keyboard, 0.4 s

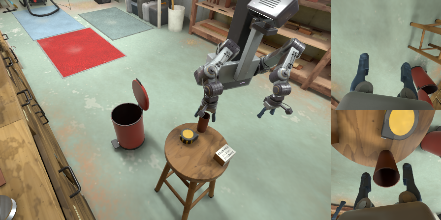R 216 653 583, -1 100 0, -94 -1 33, 71. L 586 720 674, 0 100 0, -95 0 -32, 72. Base. Camera 1381, 2 72 69, 100 -3 0

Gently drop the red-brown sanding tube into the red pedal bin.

R> x23
